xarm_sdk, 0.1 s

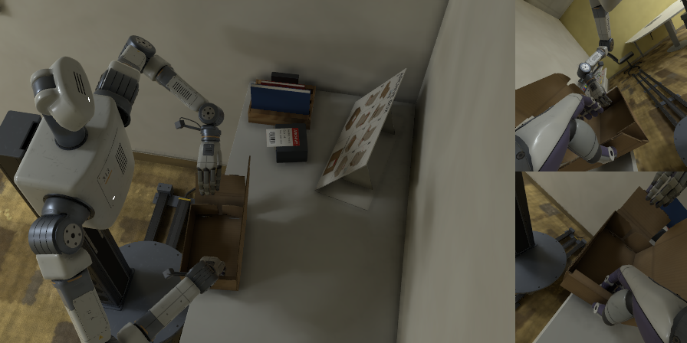R 354 -92 38, 2 -18 -98, -10 98 -18, 7, tips 16 34 124, 20 56 124, 5 56 123, -12 58 120, -28 56 110. L 290 190 148, 7 -41 -91, -14 90 -42, 69, tips 16 -5 125, 21 -89 126, 4 -89 125, -12 -90 122, -27 -88 109. Camera 686 -720 1793, -13 51 -85, 98 20 -3
right.set_servo_cartesian([354.2, -91.6, 37.9, -169.6, 0.3, -174.1])
right.set_gripper_position(63)
right.move_thumb(15.5, 33.9, 123.6)
right.move_index(19.6, 55.7, 124.0)
right.move_middle(4.5, 56.3, 123.4)
right.move_ring(-12.3, 57.8, 119.9)
right.move_little(-27.8, 56.3, 109.6)
left.set_servo_cartesian([289.7, 190.4, 148.3, -155.3, 0.2, -171.2])
left.set_gripper_position(609)
left.move_thumb(15.7, -5.3, 124.5)
left.move_index(21.2, -88.9, 125.9)
left.move_middle(4.3, -89.2, 125.2)
left.move_ring(-12.1, -89.8, 122.0)
left.move_little(-26.8, -88.0, 109.5)

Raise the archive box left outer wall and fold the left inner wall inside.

right.set_servo_cartesian([355.0, -93.3, 32.4, -169.2, 0.1, -174.3])
right.set_gripper_position(0)
right.move_thumb(19.0, 63.1, 110.6)
right.move_index(20.5, 43.0, 118.4)
right.move_middle(4.9, 49.7, 120.8)
right.move_ring(-12.3, 57.5, 119.8)
right.move_little(-27.8, 56.2, 109.5)
left.set_servo_cartesian([294.5, 245.6, 142.8, -155.1, -0.3, -172.7])
left.set_gripper_position(598)
left.move_thumb(15.1, -6.0, 124.9)
left.move_index(21.2, -89.1, 125.9)
left.move_ring(-12.1, -89.9, 122.0)
left.move_little(-27.7, -91.6, 108.1)
